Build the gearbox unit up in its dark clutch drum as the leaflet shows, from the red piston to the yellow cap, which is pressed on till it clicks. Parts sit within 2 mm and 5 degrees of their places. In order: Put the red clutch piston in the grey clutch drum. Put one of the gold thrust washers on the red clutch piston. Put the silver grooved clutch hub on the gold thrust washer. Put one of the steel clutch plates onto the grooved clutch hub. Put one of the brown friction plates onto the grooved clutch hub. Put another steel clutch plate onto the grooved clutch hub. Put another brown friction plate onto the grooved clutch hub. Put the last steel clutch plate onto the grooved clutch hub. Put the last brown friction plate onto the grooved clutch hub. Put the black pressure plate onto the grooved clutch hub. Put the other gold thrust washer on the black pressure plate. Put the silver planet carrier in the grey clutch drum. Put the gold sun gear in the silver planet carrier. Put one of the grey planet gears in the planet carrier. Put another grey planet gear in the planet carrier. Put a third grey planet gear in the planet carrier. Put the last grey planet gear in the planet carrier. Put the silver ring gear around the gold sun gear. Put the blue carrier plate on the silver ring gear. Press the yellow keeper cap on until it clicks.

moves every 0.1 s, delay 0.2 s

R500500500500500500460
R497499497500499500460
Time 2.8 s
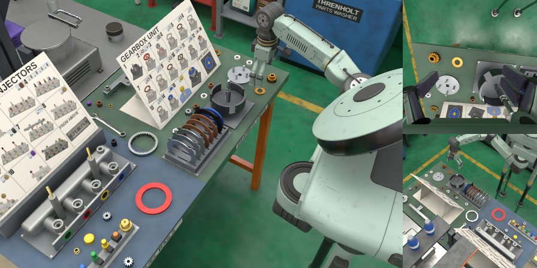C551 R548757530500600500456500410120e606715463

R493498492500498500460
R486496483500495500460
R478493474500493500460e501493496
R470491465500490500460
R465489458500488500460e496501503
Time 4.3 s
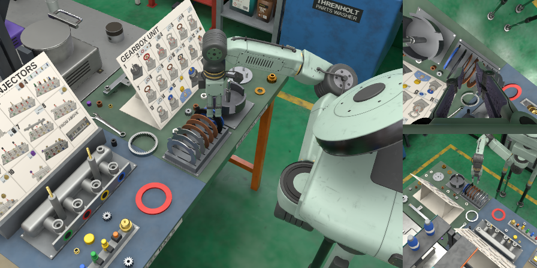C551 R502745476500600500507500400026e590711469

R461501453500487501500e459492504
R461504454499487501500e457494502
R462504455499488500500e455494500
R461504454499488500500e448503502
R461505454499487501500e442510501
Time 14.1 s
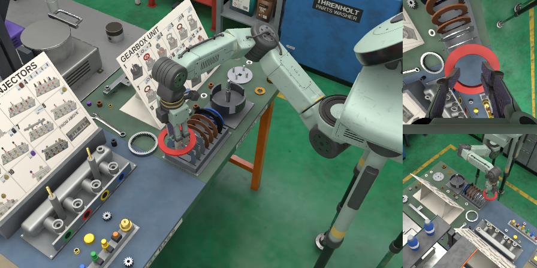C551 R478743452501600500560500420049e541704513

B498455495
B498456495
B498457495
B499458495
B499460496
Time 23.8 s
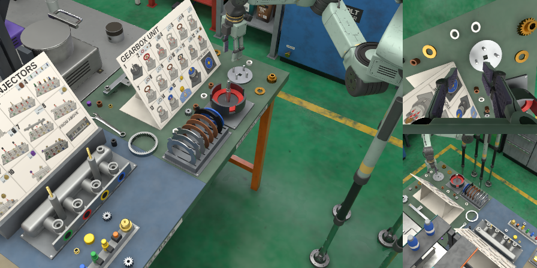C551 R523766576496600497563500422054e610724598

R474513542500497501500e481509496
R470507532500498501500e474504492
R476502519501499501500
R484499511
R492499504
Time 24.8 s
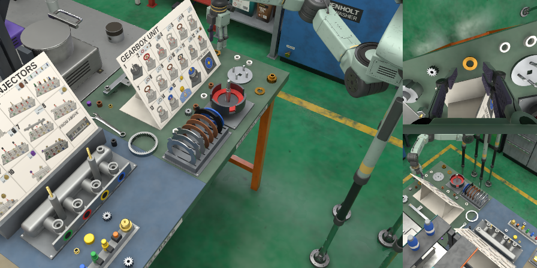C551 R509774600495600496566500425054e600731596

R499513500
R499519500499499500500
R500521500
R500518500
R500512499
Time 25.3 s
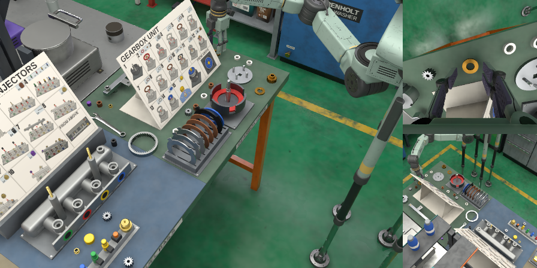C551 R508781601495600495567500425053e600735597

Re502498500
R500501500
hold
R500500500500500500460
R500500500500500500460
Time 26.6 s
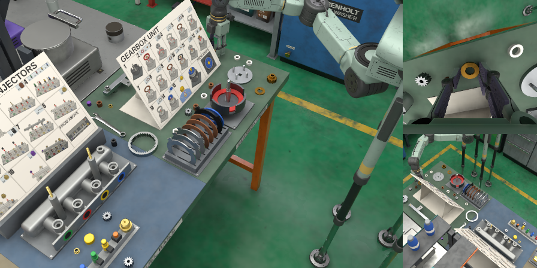C551 R508784600495600495567500425038e601736597

hold
hold
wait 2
R500493500
R500484500
R500470498
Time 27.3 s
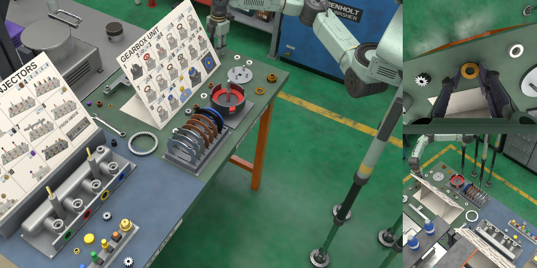C551 R509784600495600495567500425038e601736597

R501457494
R505450484e501475495
R509449474e505472495
R513457461e507475496
R515467450e509482497
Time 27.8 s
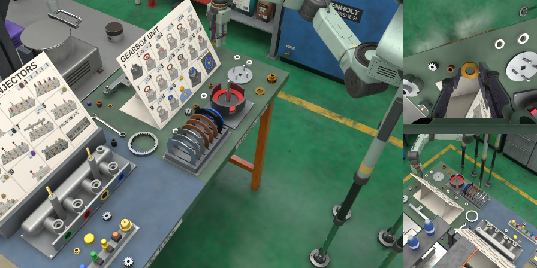C551 R510763595494600495567500425038e601724595

R517476444e507485497
R517480441e504486496
R515483440e499488495
R512486441e493487492
R508488438e487486488
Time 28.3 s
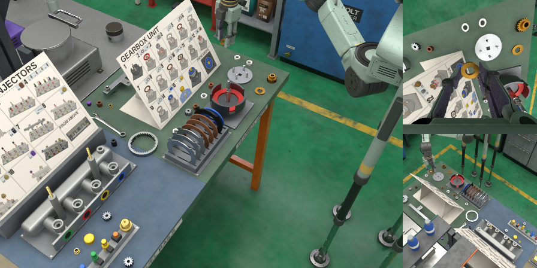C551 R518748567494600496567501425038e603715592

R504489436e481487485
R499492436e476486481
R495495439e474487478
R495500449e476492481
R495505461e482496486
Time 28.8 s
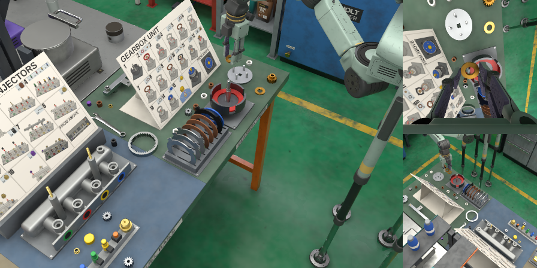C551 R520742537495600496567500425038e596709586

R497510478
R499512491
R500508498
R500503500
hold
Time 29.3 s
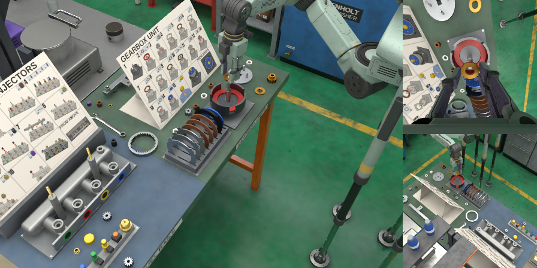C551 R518746519495600495567500425038e587707580

hold
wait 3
R499504500
R499509501
R499518501
R500524500
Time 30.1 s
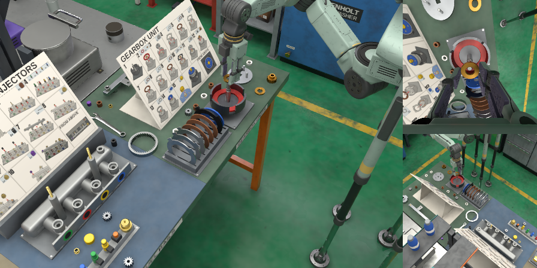C551 R518747519495600495567500425038e587708580

R501525500e500509505
R500521500e501506504
R500519500
R500517500
R500520500
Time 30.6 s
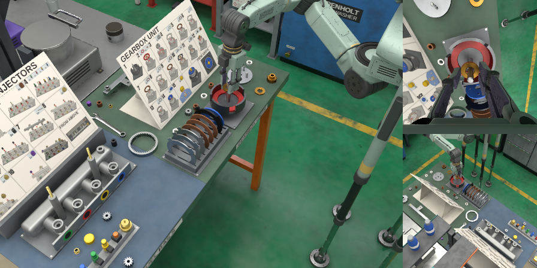C551 R518759519495600495567500425038e586713583

R500523500
R500520500
R500515500e500505502
R500507500e501499500
Re501499500
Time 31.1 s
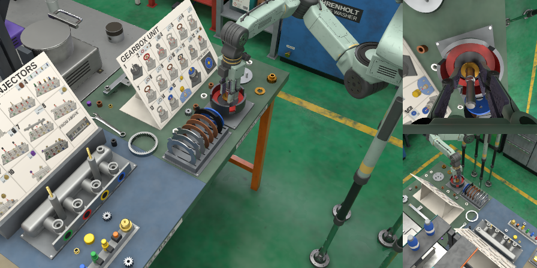C551 R518770519495600495567500425038e586718584

hold
hold
R500500500500500500510
R500500500500500500509
hold
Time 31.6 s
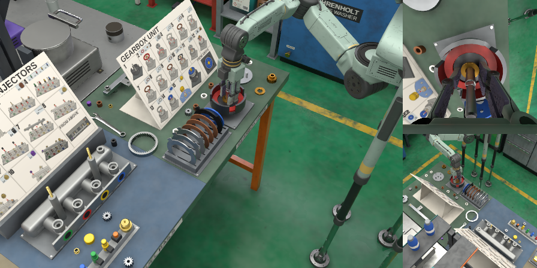C551 R518771519495600495567500425038e586718584

hold
hold
hold
R500494500
R500485500
R500471500
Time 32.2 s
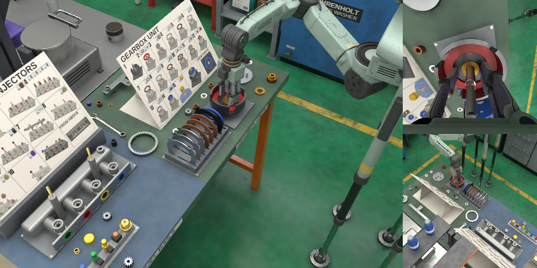C551 R518770519495600495567500425047e586718584

R500459500e502481492
R500450500e502475489
R498446502501500500503e501475487
R493454508501499499500e497482487
R488469515502498498500e494490489
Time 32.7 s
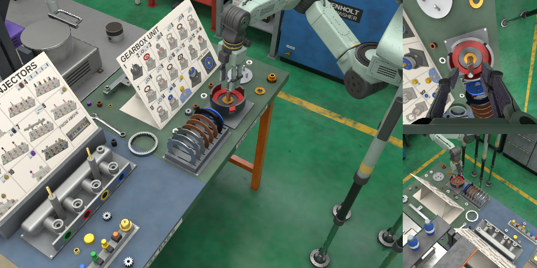C551 R518750519495600495567500425047e587710581

R481486523503497497500e491497491
R477500527503496497500e489503493
R481507522503496498500e492505496
R488507515
R495504507501499500500
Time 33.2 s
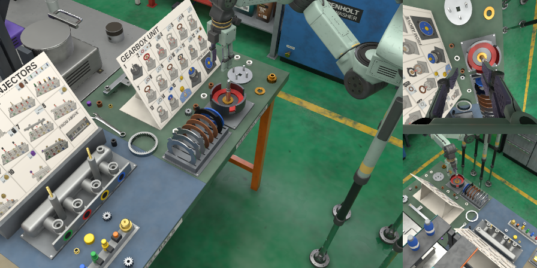C551 R508740530500600499571499430050e582706576

R499501502
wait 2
B501498500
B504494500
B508488500
B512482500
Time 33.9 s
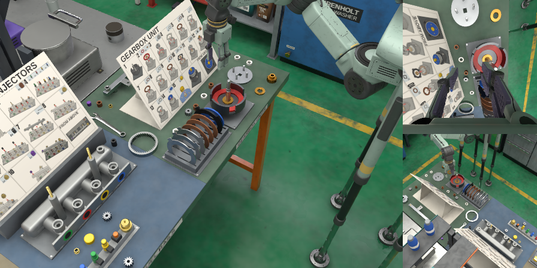C551 R507741533500600500572500430050e582707576

B516476500
B519471501
B522467501
B524464500
B525462500
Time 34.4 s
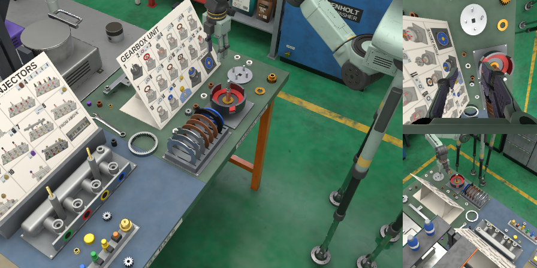C551 R507741547500600500572500430050e581707593

B527460501
B527460501
B527459500
B526460500
R500500500 B525463501
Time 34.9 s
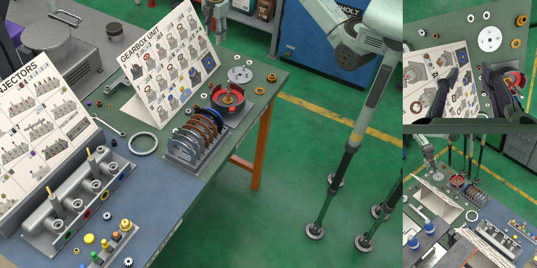C551 R506741573500600500572500431050e581707619

B522467501
B519471500
B516476500
B513481500
B509487501
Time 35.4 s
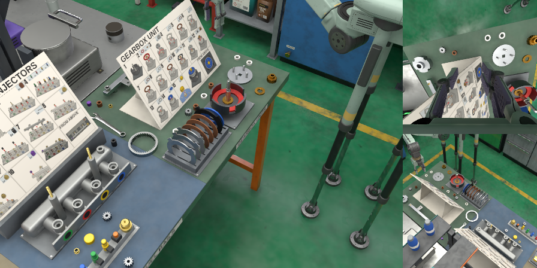C551 R505741595500600500572500431050e580707640

B504494500
hold
hold
hold
hold
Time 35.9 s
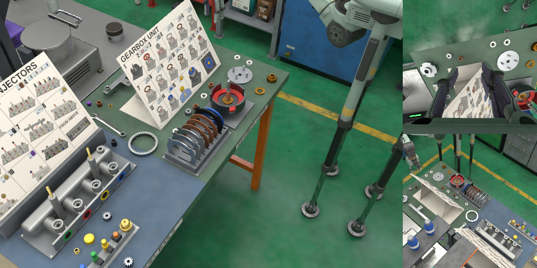C551 R505741601500600500572500431050e580707644

R504505499
R510512498499499501500
R519523498498499502500
R527533497497499502500e521515524
R531541497497498502500e525519527
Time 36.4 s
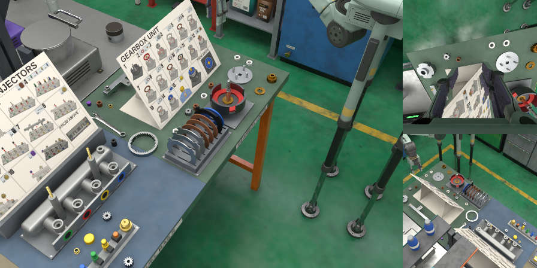C551 R510746600498600499573500431050e583710649

R528542499496498503500e524524526
R514537505496498503500e519525521
R498529512496497502500e511523514
R478519521496497502500e501520507
R461510528496498503500e490517500
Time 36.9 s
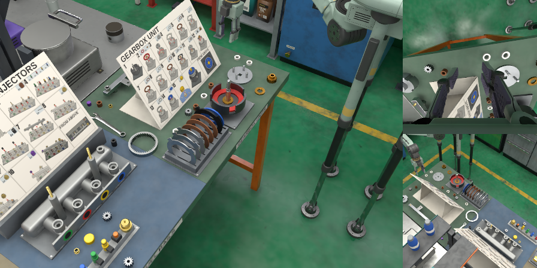C551 R520765600493599493575501434050e594720659

R451505531496498503500e483514495
R447501532496497503500e477511490
R444500533497497503500e474510486
R443500532497498504500e468508481
R442499526497499504500e466504475
